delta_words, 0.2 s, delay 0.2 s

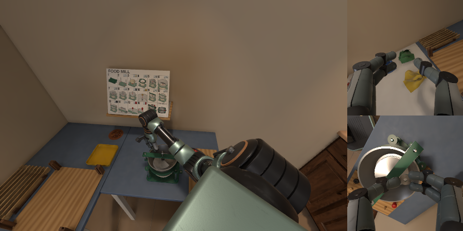R -126 654 477, -2 100 -2, -61 0 79, 12, tips 0 -16 130, 12 13 130, -12 14 131. L -584 532 -57, -91 34 23, 36 39 85, 32, tips 0 25 145, 12 -24 147, -12 -24 147. Base. Head -48 40. Camera 896, 0 64 77, 100 0 0

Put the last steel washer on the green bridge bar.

R left 50 down 16 near 8 tipaway 1 ccw 1 tipright 1 close 12t500503498i500499499m500497499 L right 0 tipaway 0 open 1t500501500i500500500m500499500 B500500500
